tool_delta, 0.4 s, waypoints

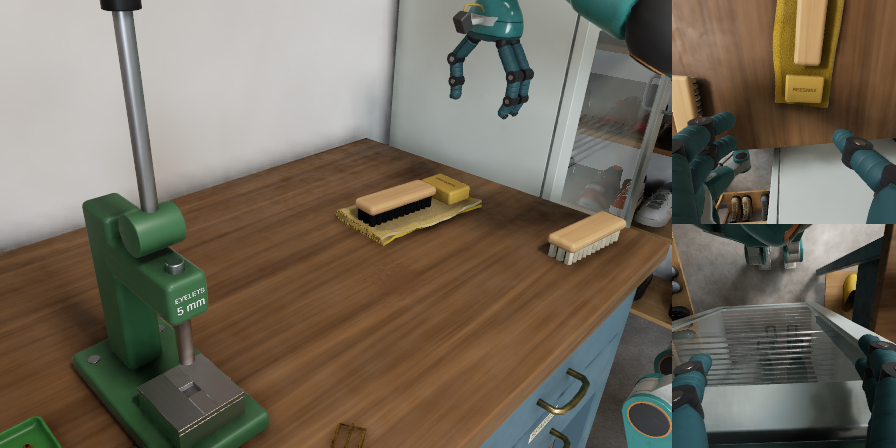R 570 130 1076, 0 100 0, -71 0 -70, 126, tips 0 -75 146, 12 74 147, -12 74 147. L 229 228 858, 0 100 1, -60 -1 80, 86, tips 0 53 145, 12 -51 146, -12 -51 146. Camera 1293, 1 46 89, 100 -3 0

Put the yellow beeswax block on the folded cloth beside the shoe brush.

R500500500 L499499499500500500501t500500500i500500500m500500500
